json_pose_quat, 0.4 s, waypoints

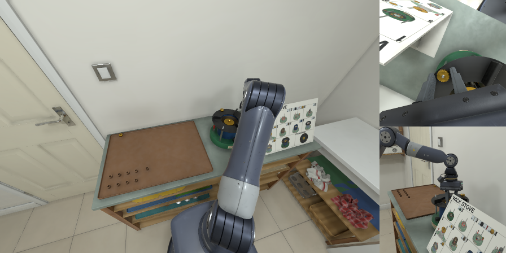R 521 -371 188, -6 -14 -99, -66 75 -7, 33. Base. Head -16 45. Camera 19 130 747, 68 -19 -71, -27 -96 0
{"arm": {"position": [0.521, -0.371, 0.188], "rotation": [0.053, 0.351, -0.933, 0.057], "gripper": 0.033}, "base": [0.000, 0.000, 0.000], "head": [-0.274, 0.790]}

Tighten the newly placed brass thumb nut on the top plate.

{"arm": {"position": [0.521, -0.371, 0.187], "rotation": [0.073, 0.712, -0.697, 0.030]}}
